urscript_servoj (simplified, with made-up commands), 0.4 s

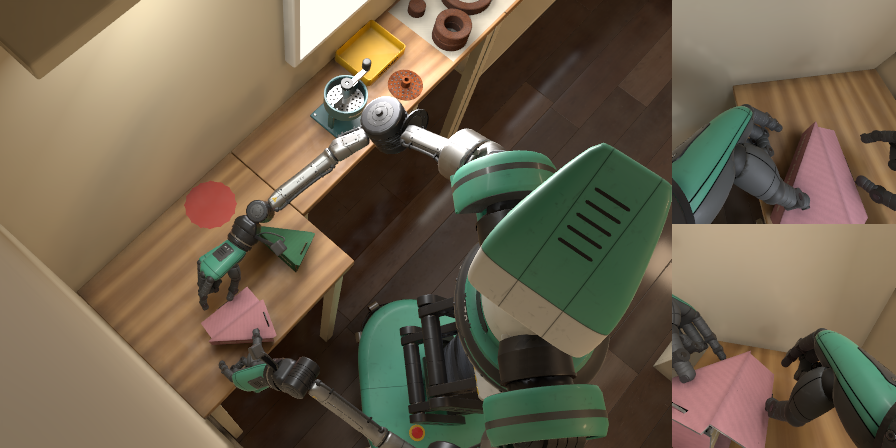R joints 56 48 -78 76 -32 17 121, 587 -128 75, 15 57 -81, 82 38 43, 30, tips 15 16 124, 15 77 125, 6 44 74, -10 40 66, -22 39 60. L joints 25 14 -39 92 12 -60 102, 545 -20 55, 22 -74 -63, -75 -54 38, 62, tips 15 6 124, 15 -99 125, 6 -43 74, -10 -40 66, -22 -39 59. Torso joints 328. Base. Camera 426 299 1635, -7 -35 -93, -100 8 4
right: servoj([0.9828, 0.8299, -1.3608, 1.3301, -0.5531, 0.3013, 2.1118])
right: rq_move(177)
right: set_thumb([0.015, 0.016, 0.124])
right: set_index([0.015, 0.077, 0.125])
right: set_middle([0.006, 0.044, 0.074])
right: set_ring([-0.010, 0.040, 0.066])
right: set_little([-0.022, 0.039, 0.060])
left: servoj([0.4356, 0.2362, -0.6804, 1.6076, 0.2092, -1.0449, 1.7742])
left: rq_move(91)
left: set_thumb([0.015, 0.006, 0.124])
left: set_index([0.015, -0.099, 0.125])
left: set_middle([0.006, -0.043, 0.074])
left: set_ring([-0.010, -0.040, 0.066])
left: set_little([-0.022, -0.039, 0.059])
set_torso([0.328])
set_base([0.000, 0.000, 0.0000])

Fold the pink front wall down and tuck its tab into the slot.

right: servoj([1.0262, 0.7558, -1.3841, 1.2058, -0.5551, 0.3768, 2.1270])
right: rq_move(176)
right: set_index([0.015, 0.078, 0.125])
right: set_middle([0.006, 0.044, 0.075])
right: set_ring([-0.010, 0.041, 0.066])
right: set_little([-0.021, 0.039, 0.060])
left: servoj([0.4325, 0.2375, -0.6856, 1.6000, 0.1955, -1.0355, 1.7730])
left: rq_move(129)
left: set_thumb([0.006, -0.003, 0.125])
left: set_index([0.015, -0.098, 0.125])
set_base([0.000, 0.000, 0.0003])
